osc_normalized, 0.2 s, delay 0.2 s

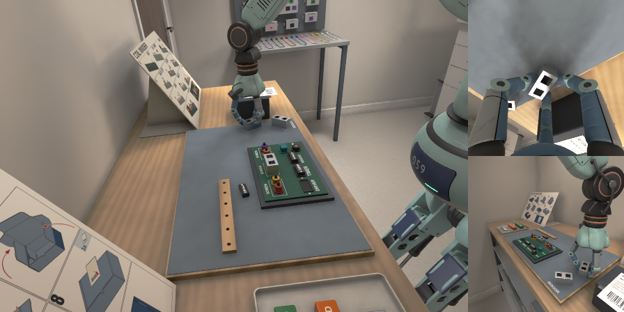R 467 -268 35, 0 0 -100, 43 -90 0, 31, tips 0 -25 146, 19 12 146, -19 12 146. Base. Camera 545 551 417, -1 -85 -52, -99 7 -9

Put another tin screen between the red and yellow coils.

[0.000, 0.023, 0.102, 0.000, 0.000, 0.000, 0.83, 0.000, -0.007, 0.006, -0.008, 0.004, -0.001, 0.008, 0.003, 0.004, 0.000, 0.000, 0.000]
